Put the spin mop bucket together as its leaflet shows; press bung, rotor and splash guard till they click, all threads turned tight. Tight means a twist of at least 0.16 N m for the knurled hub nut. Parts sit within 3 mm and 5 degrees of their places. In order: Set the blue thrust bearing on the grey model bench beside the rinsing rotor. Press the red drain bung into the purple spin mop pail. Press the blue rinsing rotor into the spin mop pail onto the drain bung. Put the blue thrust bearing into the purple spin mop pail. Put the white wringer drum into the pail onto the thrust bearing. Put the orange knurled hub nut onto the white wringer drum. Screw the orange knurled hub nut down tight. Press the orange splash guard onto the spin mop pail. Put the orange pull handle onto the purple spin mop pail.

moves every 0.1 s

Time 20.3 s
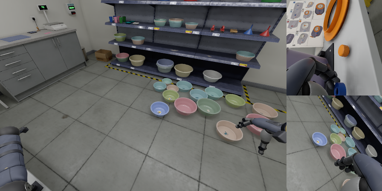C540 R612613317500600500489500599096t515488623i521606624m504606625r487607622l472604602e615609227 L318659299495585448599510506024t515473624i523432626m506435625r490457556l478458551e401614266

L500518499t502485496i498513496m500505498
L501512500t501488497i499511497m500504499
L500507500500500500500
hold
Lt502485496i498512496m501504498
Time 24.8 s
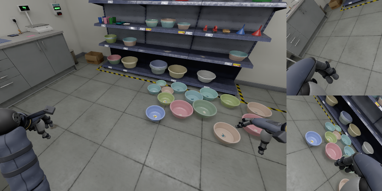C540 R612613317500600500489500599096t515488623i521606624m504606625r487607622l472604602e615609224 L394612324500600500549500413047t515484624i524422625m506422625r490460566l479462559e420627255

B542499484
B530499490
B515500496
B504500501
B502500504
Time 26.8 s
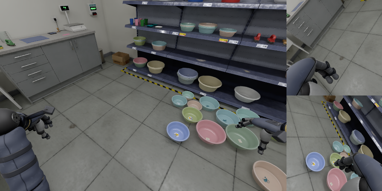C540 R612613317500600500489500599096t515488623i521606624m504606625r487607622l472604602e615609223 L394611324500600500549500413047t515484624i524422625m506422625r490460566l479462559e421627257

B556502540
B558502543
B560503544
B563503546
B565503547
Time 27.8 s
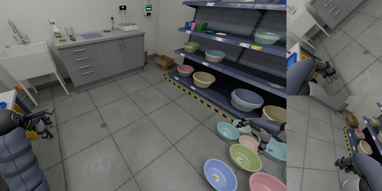C540 R611613317500600500489500599096t515488623i521606624m504606625r487607622l472604602e615609221 L394611324500600500549500413047t515484624i524422625m506422625r490460566l479462559e421627257

B574504553
B574504553
L499500500 B575504554
B576504554
B576504555
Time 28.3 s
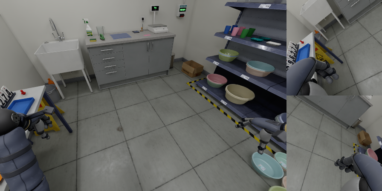C540 R611613317500600500489500599096t515488623i521606624m504606625r487607622l472604602e615609221 L394611324500600500549500413047t515484624i524422625m506422625r490460566l479462559e421627257

B576504556
B576504556
B576505555
B576505555
B576504553
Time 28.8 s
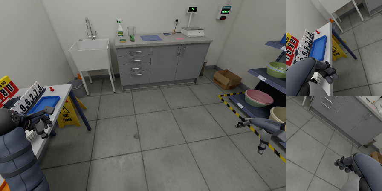C540 R612613317500600500489500599096t515488623i521606624m504606625r487607622l472604602e616609221 L394611324500600500549500413047t515484624i524422625m506422625r490460566l479462559e421627256

B575504552
B574504554
B573504554
B571504552
B570504551
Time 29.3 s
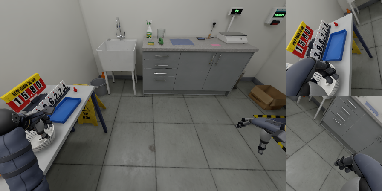C540 R612613317500600500489500599096t515488623i521606624m504606625r487607622l472604602e616609221 L394612323500600500549500413047t515484624i524422625m506422625r490460566l479462559e421627256

B569504549
B567504547
B565504546
B564503544
B562503541
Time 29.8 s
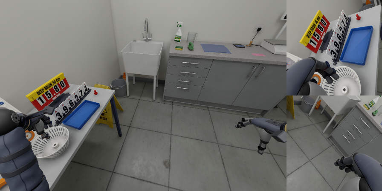C540 R612613317500600500489500599096t515488623i521606624m504606625r487607622l472604602e616609222 L394611324500600500549500413047t515484624i524422625m506422625r490460566l479462559e421627257

B559503540
B556503539
B554502536
B552502533
B549502532
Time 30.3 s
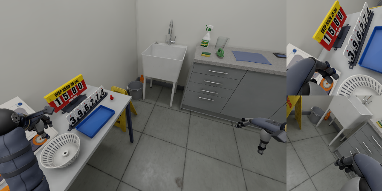C540 R612613317500600500489500599096t515488623i521606624m504606625r487607622l472604602e616609223 L394612324500600500549500413047t515484624i524422625m506422625r490460566l479462559e421627257

B546501530
B543501527
B540501526
B537501525
R500500499 L500500500 B534501522
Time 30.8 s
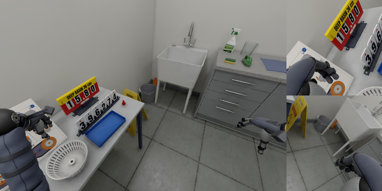C540 R612613317500600500489500599096t515488623i521606624m504606625r487607622l472604602e616609224 L394612323500600500549500413047t515484624i524422625m506422625r490460566l479462559e421627258

B531500519
B527500516
R501499498 L501499499 B524500515
L501499499 B520500515
B517500512
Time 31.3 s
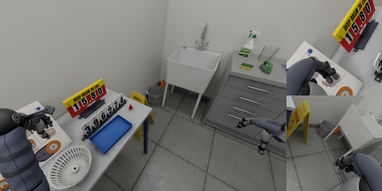C540 R612613317500600500489500599096t515488623i521606624m504606625r487607622l472604602e615609226 L394612324500600500549500413047t515484624i524422625m506422625r490460566l479462559e420627258

B513500510
R500500499 B510500507
B506500505
B502500505
B501500512
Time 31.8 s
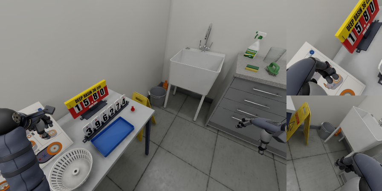C540 R612613317500600500489500599096t515488623i521606624m504606625r487607622l472604602e615609227 L394612324500600500549500413047t515484624i524422625m506422625r490460566l479462559e420627259

B502500527
R499500501 L499500499 B504500544
R498500503 B506500556
L498501500 B507500562
B506500560
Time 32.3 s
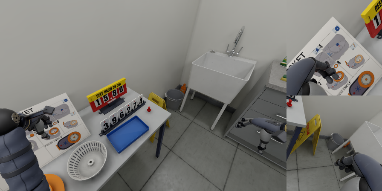C540 R612613317500600500489500599096t515488623i521606624m504606625r487607622l472604602e616609224 L394612323500600500549500413047t515484624i524422625m506422625r490460566l479462559e421627260

B505500553
B504500540
B502500522
R501500499 L501500501
L502500501
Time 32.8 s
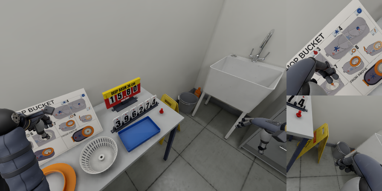C540 R612613317500600500489500599096t515488623i521606624m504606625r487607622l472604602e615609227 L394612324500600500549500413047t515484624i524422625m506422625r490460566l479462559e420627259

R501500498
hold
hold
hold
hold
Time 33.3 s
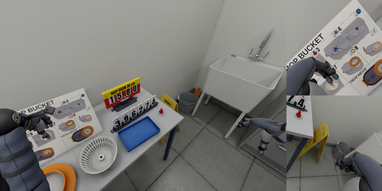C540 R612613317500600500489500599096t515488623i521606624m504606625r487607622l472604602e615609227 L394612324500600500549500413047t515484624i524422625m506422625r490460566l479462559e420627259

hold
hold
Ri501500500r500492501l500499501
Ri502500500m501500500r500462496l502480507
Ri502500500m502500500r502437471l505448498
Rm502500500r502446450l507437471
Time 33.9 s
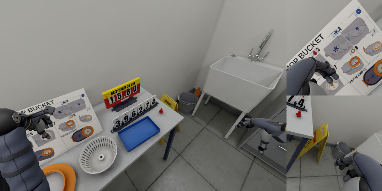C540 R612613317500600500489500599096t515488623i523605624m505606625r487567616l474580609e615609227 L394612324500600500549500413047t515484624i524422625m506422625r490460566l479462559e420627259

Rr502473451l505458452
Rr501495473l502487461
Rl500501482
Rr500501497
R495500505t500508501i501489501m500492500l501500498
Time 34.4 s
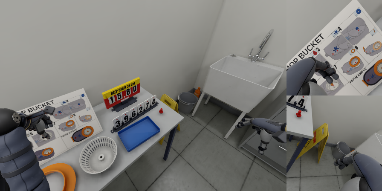C540 R612613317500600500489500599096t515488623i523606624m506606625r490540567l478539561e615609227 L394612324500600500549500413047t515484624i524422625m506422625r490460566l479462559e420627259

R486501514t500512501i501485501m500488500
R476504525500501501500t500512501i500487500m500488500
R468507533500502501500t500512500i500489500m500488500
R465509537t500513500i500488500m500488500
R464511538500501501500t500513500i500487500m500488500
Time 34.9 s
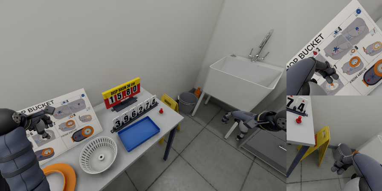C540 R598616331499600500491500600066t515506624i524585625m506588625r490540566l479539560e619606239 L394612324500600500549500413047t515484624i524422625m506422625r490460566l479462559e420627259

R464512538501502501500t500512500i500488500m500488500
R464513538501502501500t500511500i500489500m500488500e490506540
R463515537t500510500i500495500m500488500e482511540
R463516537501501502500t500508500i500496500m500495500e477513539
R464516537501502502500t500503500i500498500m500496500
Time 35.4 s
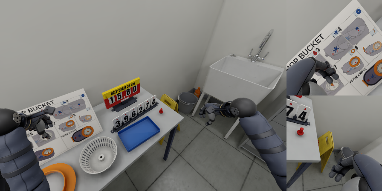C540 R579624351497600499494500600033t515522624i524571625m506571625r490540566l479539560e613609261 L394612324500600500549500413047t515484624i524422625m506422625r490460566l479462559e420627259

R464517537t500499500i500499500m500499500
R463517538501501501500t501507498i499495499m500494498r500500499l500500499
R463516538500501501500t500502500i500499500m500499500r501500500l500500499
R463516537500502501500t500507499i500497499m500497499r500500499
R463516537501502502500t499498501i500502501m500502501r500500501l500500501
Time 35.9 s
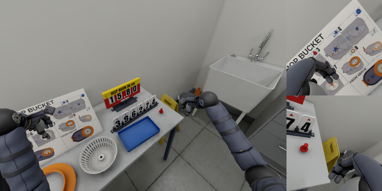C540 R560633371496600499497501600025t515527624i524567625m506567625r490540566l479539559e596614280 L394612324500600500549500413047t515484624i524422625m506422625r490460566l479462559e420627259

R463515537i500502500l500500501
R464514537501501501500
R463514538500501501500
R463513537500501501500r500500499
R467511532501501501500
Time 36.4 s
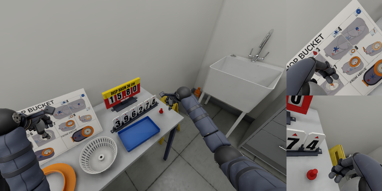C540 R540640391494600499499501600029t515525624i524569625m506569625r490540567l478539560e576612296 L394612324500600500549500413047t515484624i524422625m506422625r490460566l479462559e420627259

R475509524501501501500
R485507515
R494503506
hold
hold
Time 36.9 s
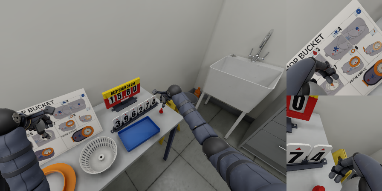C540 R533643398493600500499500600029t515525625i524569625m506569625r490540566l478539560e568609301 L394612324500600500549500413047t515484624i524422625m506422625r490460566l479462559e420627259

R500511502500501500500
R500523504
R499531503
R499533501
R500529500
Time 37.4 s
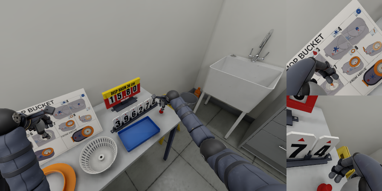C540 R533655400493600500500500600029t515525625i524569625m506569625r490540566l478539560e565610300 L394612324500600500549500413047t515484624i524422625m506422625r490460566l479462559e420627259

R500521499
R500511499
R500504500
hold
hold
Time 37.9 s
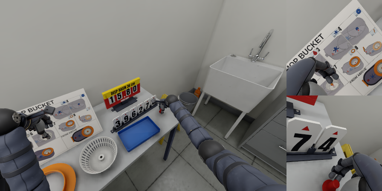C540 R533661400493600500500500600029t515525625i524569625m506569625r490540566l478539560e564611300 L394612324500600500549500413047t515484624i524422625m506422625r490460566l479462559e420627259

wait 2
Rt500506500i500496500m500495500
hold
Rm500495500
Rt500505500i500496500m500495500
Rt500505500i500496500m500495500
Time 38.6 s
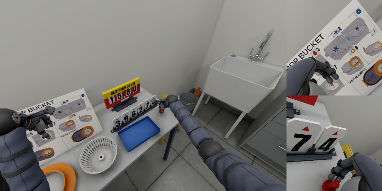C540 R533661400493600500500500600017t515531625i524565625m506563625r490540566l478539560e564611300 L394612324500600500549500413047t515484624i524422625m506422625r490460566l479462559e420627259

Rt500505500i500496500m500495500
Rt500505500i500496500m500495500
Rt500500499i500496501m500499500
Rt500500499i500496500m500500499
Ri500494500
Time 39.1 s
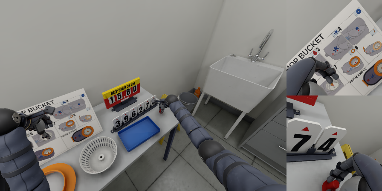C540 R533661400493600500500500600011t515533625i524559626m506559626r490540566l478539560e564611300 L394612324500600500549500413047t515484624i524422625m506422625r490460566l479462559e420627259

Rt500504499i500498499m500497499
Rt501510498i499497499m500495499r500500498l500500498
Rt501511497r500500497l501500497
Rt501511497i499496498m500495498r500500497
R499493499i499495498r500500497l501501497
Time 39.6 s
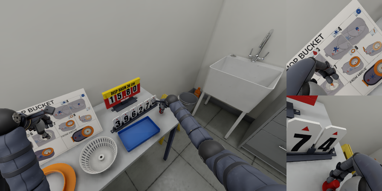C540 R533661400493600500500500600008t515535624i524558626m506558626r490540563l479539557e564611300 L394612324500600500549500413047t515484624i524422625m506422625r490460566l479462559e420627259

R498481499t501510497m500494497r500500497
R489473495500499500500l501500498
R474471487500497500500t501511497r500500497l500500498
R462472480500496500500l500500498e498502499
R456474478500496500500t501512496i499494498r500501497l500500498e499499501
